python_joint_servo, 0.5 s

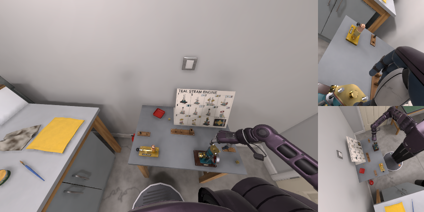R joints -49 62 33 112 101 -61 -66, 282 -348 226, 0 4 -100, 51 86 3, 32, tips 13 9 104, 13 70 106, 5 37 62, -8 34 55, -18 33 48. Torso joints 810. Base. Camera 126 -17 769, 66 -11 -75, -17 -99 0
arm.servo_j([-0.849, 1.080, 0.579, 1.963, 1.771, -1.064, -1.148])
arm.gripper.move(0.032)
arm.move_thumb(0.013, 0.009, 0.104)
arm.move_index(0.013, 0.070, 0.106)
arm.move_middle(0.005, 0.037, 0.062)
arm.move_ring(-0.008, 0.034, 0.055)
arm.move_little(-0.018, 0.033, 0.048)
torso.move(0.810)
base.move(0.000, 0.000, 0.000)

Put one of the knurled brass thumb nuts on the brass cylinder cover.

arm.servo_j([-0.773, 1.160, 0.444, 1.961, 1.741, -0.948, -1.062])
arm.move_index(0.013, 0.071, 0.106)
arm.move_little(-0.018, 0.033, 0.049)
